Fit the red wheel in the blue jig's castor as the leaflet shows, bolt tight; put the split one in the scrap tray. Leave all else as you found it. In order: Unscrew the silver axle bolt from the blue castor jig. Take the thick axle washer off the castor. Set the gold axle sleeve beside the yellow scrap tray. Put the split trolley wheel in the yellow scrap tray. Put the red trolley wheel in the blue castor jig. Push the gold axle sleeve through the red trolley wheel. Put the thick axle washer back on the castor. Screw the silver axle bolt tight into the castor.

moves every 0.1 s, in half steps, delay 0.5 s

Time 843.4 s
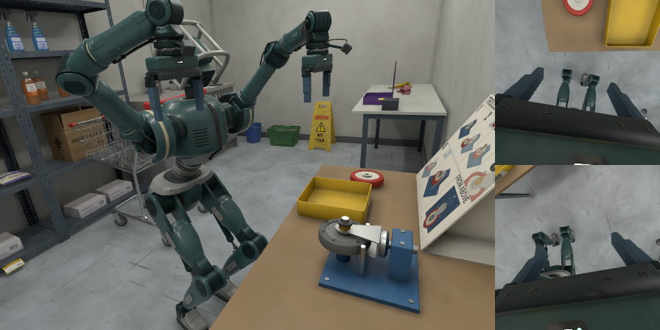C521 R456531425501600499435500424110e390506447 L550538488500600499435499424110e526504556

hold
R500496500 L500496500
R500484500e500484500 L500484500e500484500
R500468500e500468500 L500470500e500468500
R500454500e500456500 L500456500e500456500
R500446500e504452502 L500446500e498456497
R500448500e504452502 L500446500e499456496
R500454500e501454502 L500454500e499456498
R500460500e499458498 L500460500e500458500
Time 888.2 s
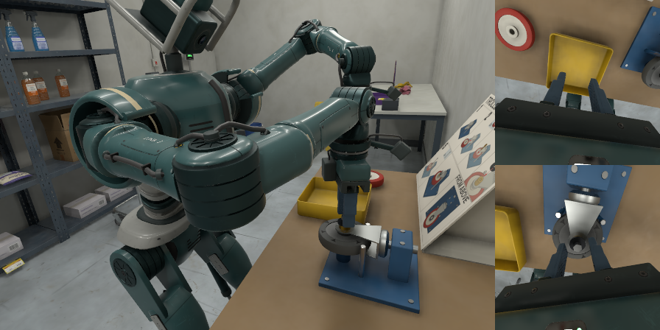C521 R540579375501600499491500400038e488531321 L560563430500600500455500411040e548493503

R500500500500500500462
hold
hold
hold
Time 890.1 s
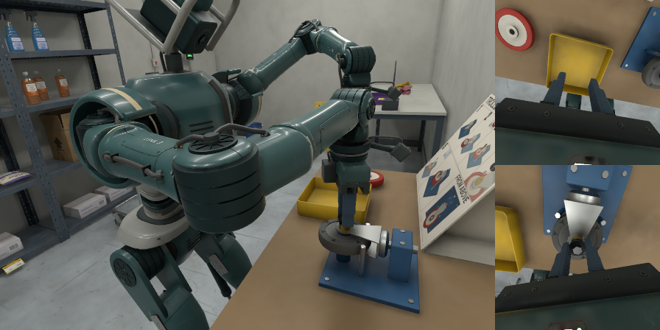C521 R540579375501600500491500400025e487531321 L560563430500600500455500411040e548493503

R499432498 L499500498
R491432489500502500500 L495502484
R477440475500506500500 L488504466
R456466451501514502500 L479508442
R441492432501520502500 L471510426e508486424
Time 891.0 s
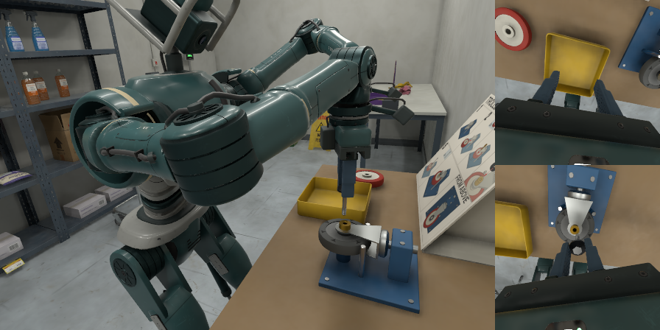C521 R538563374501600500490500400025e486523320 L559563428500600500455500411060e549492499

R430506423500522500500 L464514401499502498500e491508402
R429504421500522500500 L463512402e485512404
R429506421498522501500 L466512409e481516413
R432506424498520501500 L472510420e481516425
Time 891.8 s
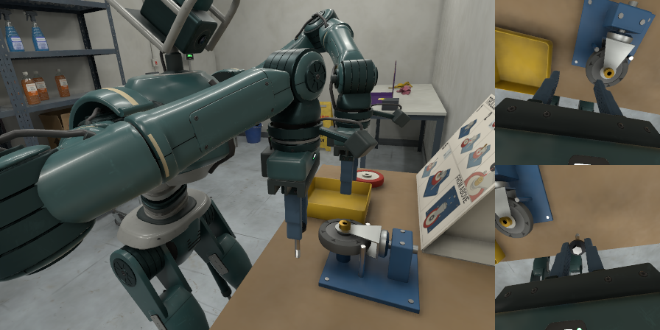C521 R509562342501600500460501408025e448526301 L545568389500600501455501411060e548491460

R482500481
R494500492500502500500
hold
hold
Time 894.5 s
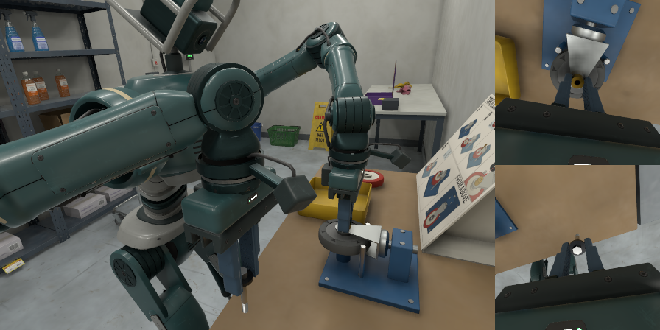C521 R491564321501600500443500418025e421529301 L539582375500600499455499411021e547500445

L541466532
L563486550
L577498561
L585506568e526508564
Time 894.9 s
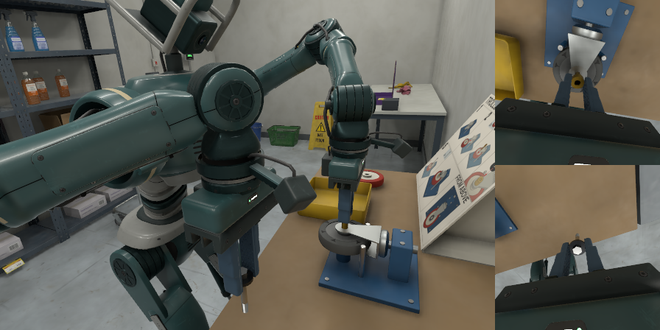C521 R491564321501600500443500418025e421529301 L539575375500600499455499411021e546497446

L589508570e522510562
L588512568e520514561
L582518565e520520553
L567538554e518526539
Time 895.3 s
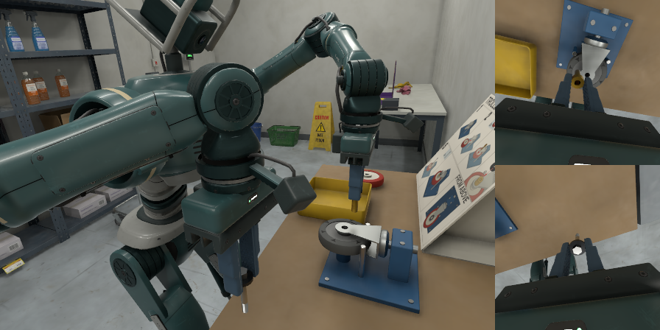C521 R491564321501600500443500418025e421529301 L545568380500600499455499411021e548494454

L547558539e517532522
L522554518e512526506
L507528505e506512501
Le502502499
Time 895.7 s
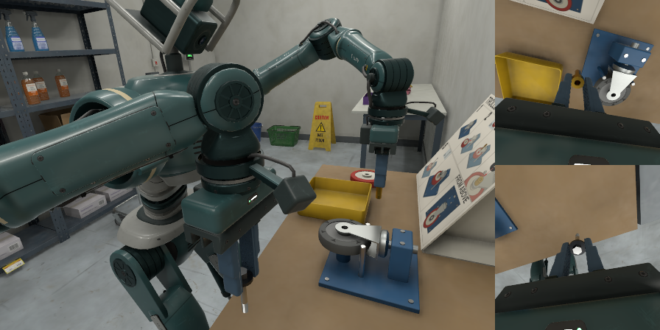C521 R491564321501600500443500418025e421529301 L565569396500600499455499411020e553497468

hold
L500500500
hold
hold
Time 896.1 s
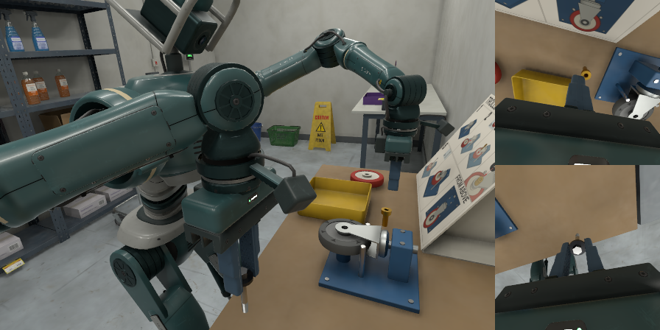C521 R491564321501600499443500418025e421529301 L576579404499600499455499410000e556502473

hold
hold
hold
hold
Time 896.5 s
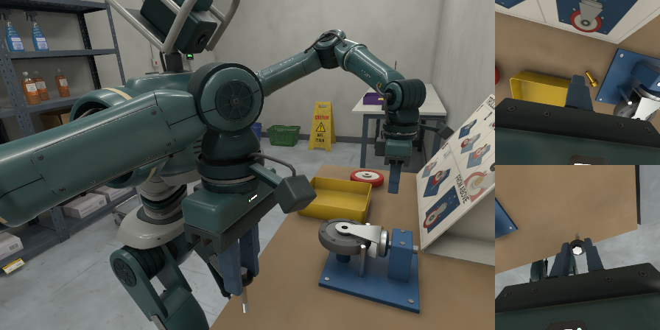C521 R491564321501600499443500418025e421529301 L576580404500600499455499410000e557503473

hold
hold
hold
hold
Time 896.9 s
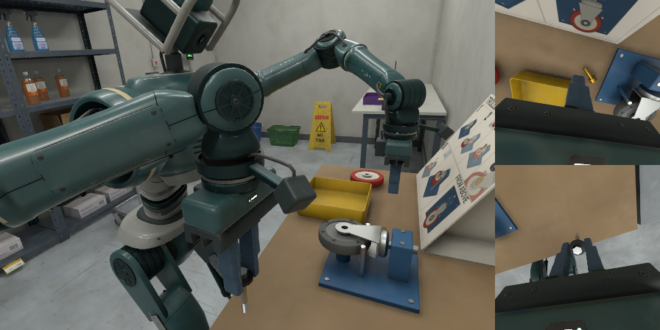C521 R491564321501600500443500418025e421529301 L576580404500600499455499410000e557503473

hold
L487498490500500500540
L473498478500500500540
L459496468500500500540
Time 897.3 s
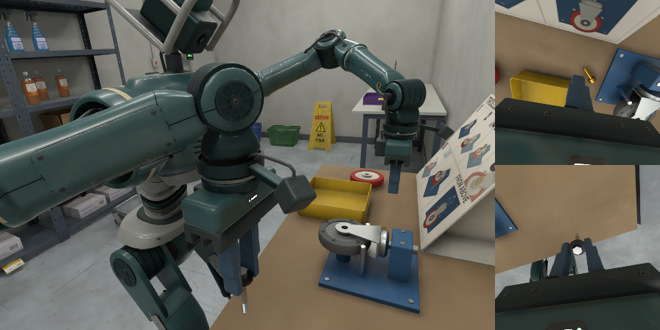C521 R491564321501600500443500418025e421529301 L576580404500600499455499410000e557503473

L456496464500500500540
L453496463500500500540
L452496462500500500540
L452496462500500500540e487488464
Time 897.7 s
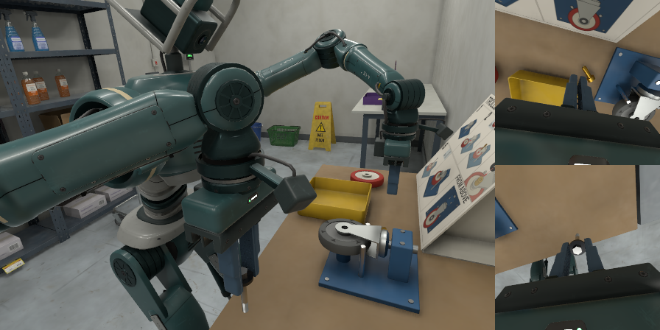C521 R491564321501600499443500418025e421529301 L575580404500600499456499410004e557502473

L452494462500500500540e486488463
L453494463500500500540e485490466
L453496463498500501540e485494466
L453496463498500501534
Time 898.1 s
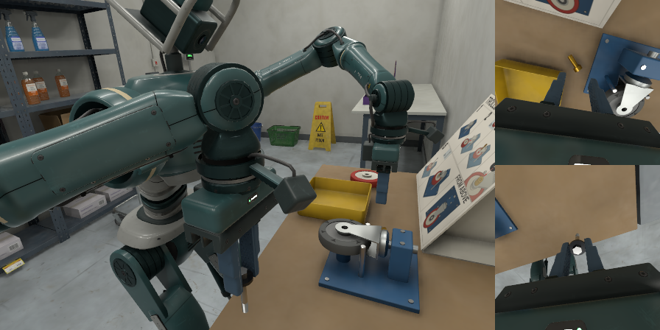C521 R491564321501600499443500418025e421529301 L565579396500600499456500410044e555501467

L454494462500500500500
L453494461
L453500463
L459514468
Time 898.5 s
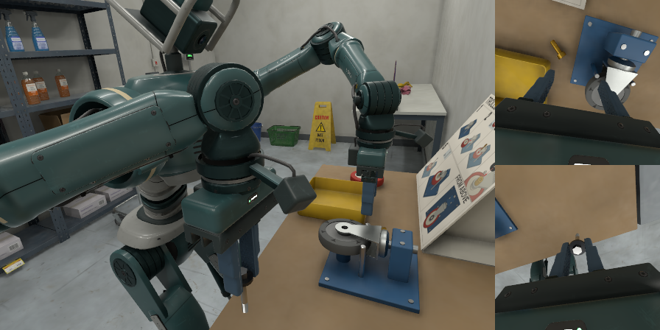C521 R491564321501600499443500418025e421529301 L556578389500600500456500410076e552499459

L467528475
L482542487
L493550495
L500548500e503518488
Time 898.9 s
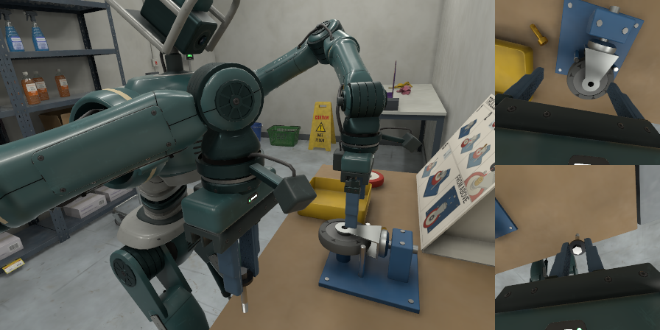C521 R491564321501600499443500418025e421529301 L545577380500600499456499410110e549498452

L500540500
L500522500
hold
L500500500
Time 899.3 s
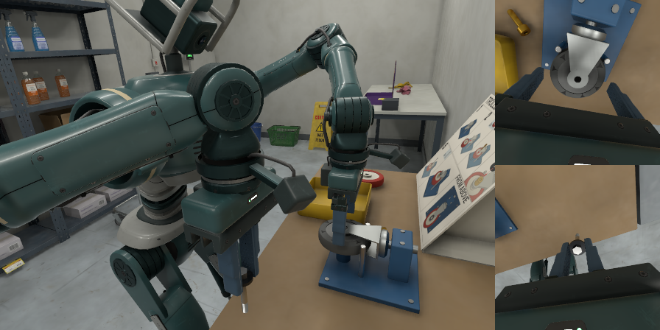C521 R491564321501600499443500418025e421529301 L539584375500600500456500410110e547501445

L500498500500500500475
hold
L500500500
hold
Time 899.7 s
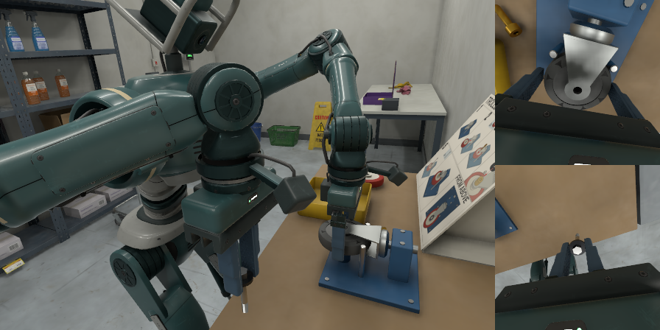C521 R491564321501600500443500418025e421529301 L539590375500600499456499410110e547504443

hold
hold
hold
hold
L488500507
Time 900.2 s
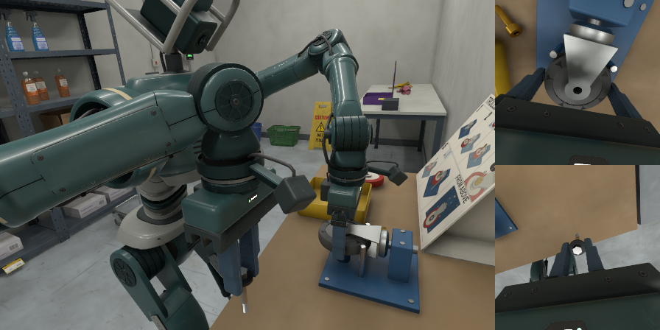C521 R491564321501600500443500418025e421529301 L539590375500600499456499410101e547504443

L474500513
L465500517
L465500520
L461500528
L464500539
L487498551e505476535
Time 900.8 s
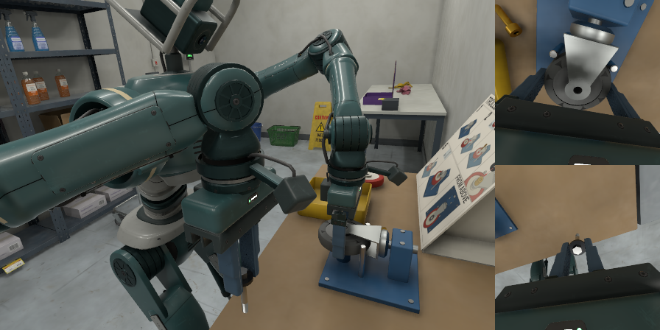C521 R491564321501600500443500418025e421529301 L538590376500600499456499410099e547504443

L517498563e514478553
L532498569e520484563
L533496571e519488569
L533488571e515486573
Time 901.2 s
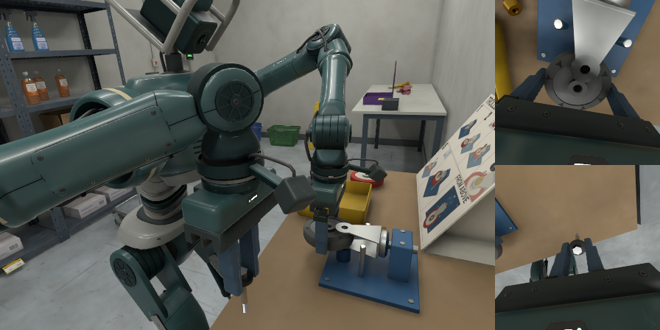C521 R491564321501600500443500418025e421529301 L531590380500600499456499410099e547501445

L536478574e511484581
R500498500 L538474580e507484592
L542474587501500502500
L540484588e513520612
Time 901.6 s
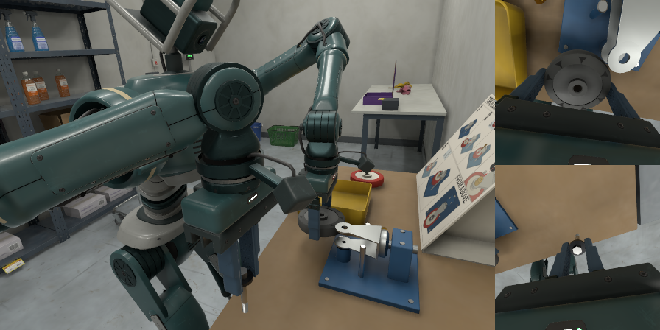C521 R491564321501600500443500418025e421529301 L532590392500600499456499410099e549496454

L541494590e518548619
L537502585e509554611
L533506573e501550594
L523514548e499538560
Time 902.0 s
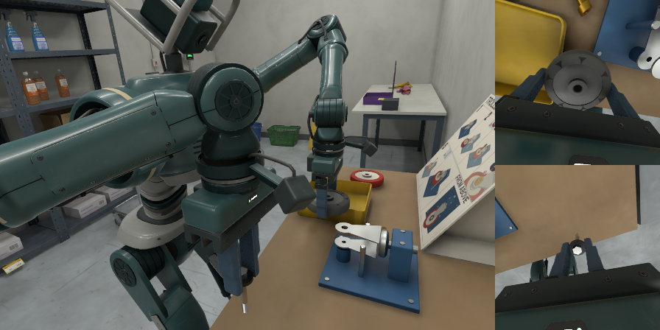C521 R491564321501600500443500418025e421529301 L540587408500600499455499410099e552494472

L512522524
L503518507
hold
L500500500
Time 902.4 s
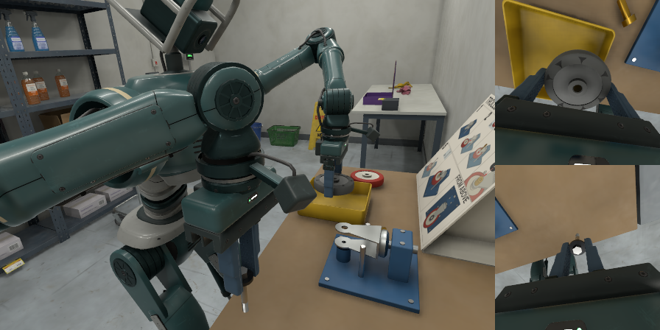C521 R491564321501600500443500418025e421529301 L548585427500600499455499410099e554501496

hold
L500502500
L500514500e507518502
L500528500e511532501
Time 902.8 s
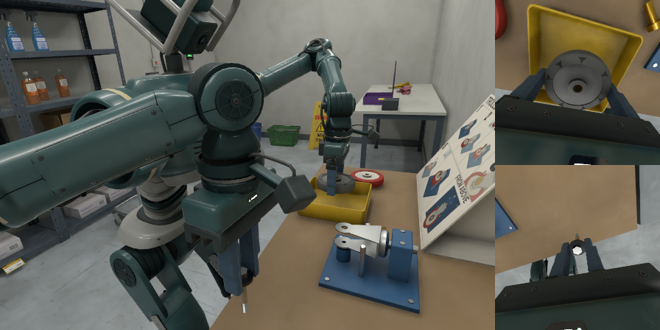C521 R491564321501600500443500418025e421529301 L552589434500600500456500410099e554507503

L500542500
L500546500
L498540501
L498528501
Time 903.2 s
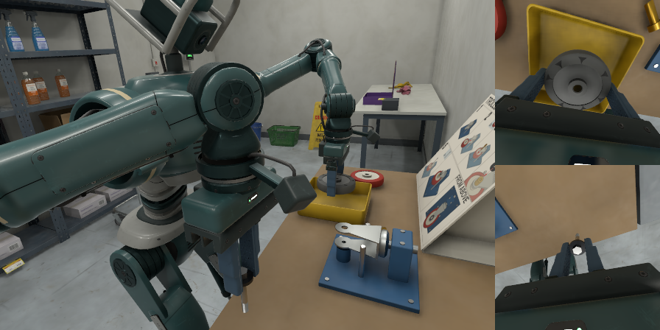C521 R491564321501600500443500418025e421529301 L552589434500600500456500410099e554507503

L500520500
L500516500e504518502
hold
hold
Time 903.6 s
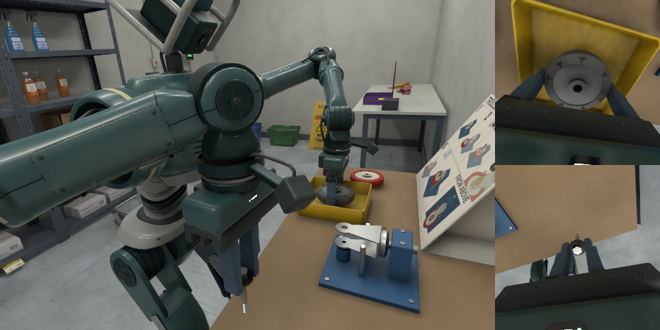C521 R491564321501600500443500418025e421529301 L552598434500600500456500410099e557513502

hold
L498504501498500501510
L498504501498500501508
L500502500
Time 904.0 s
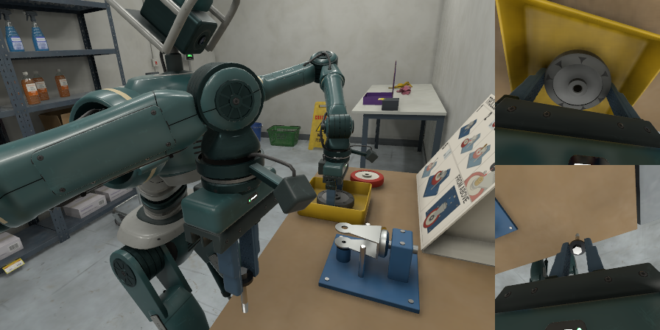C521 R491564321501600500443500418025e421529301 L552602434500600499456500410099e558516502

hold
L500490500
L500474500
L502450499
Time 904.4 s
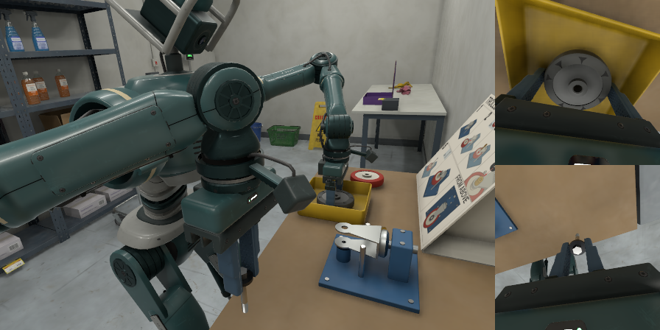C521 R491564321501600500443500418025e421529301 L552602434500600499456499410109e558517502

L502426499
L510412510502500499503
L528416526
L551438544e473488552
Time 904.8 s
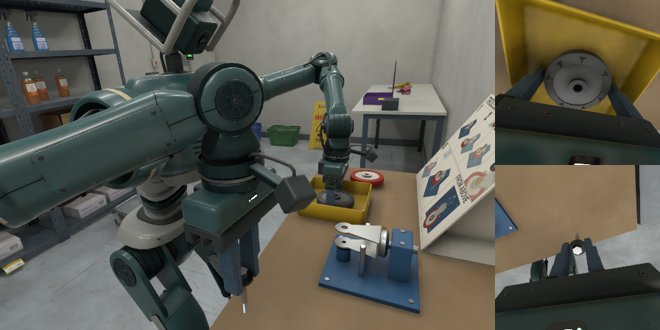C521 R491564321501600500443500418025e421529301 L552601434500600499456499410107e558517502

L566472560e473508560
L575502568e477520554
L579514573e477526552
L580518572500500500500e480526542
